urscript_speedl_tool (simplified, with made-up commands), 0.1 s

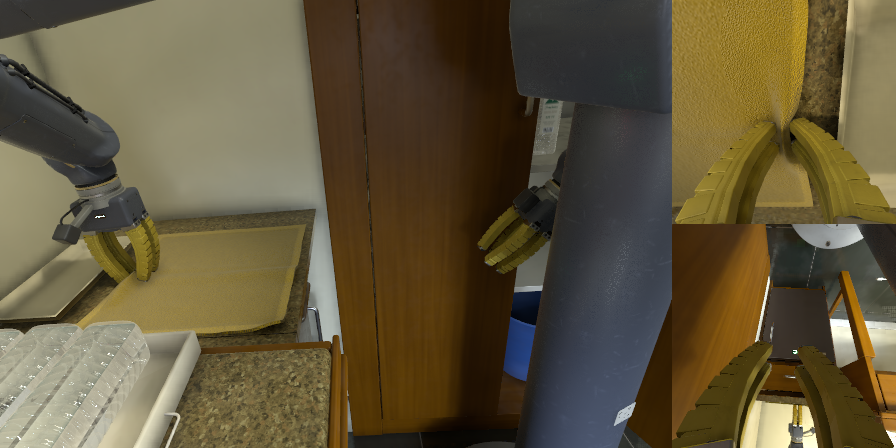R 266 429 655, -64 76 6, -10 0 -100, 31. L -386 354 578, 5 100 0, -100 5 3, 15. Camera 639, -4 45 89, 100 9 0

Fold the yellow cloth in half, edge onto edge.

right: speedl(in_tool([0.000, 0.000, 0.000, 0.00, 0.00, 0.00]), a=5)
right: rq_move(185)
left: speedl(in_tool([0.004, -0.013, -0.001, -0.02, 0.01, 0.00]), a=5)
left: rq_move(238)
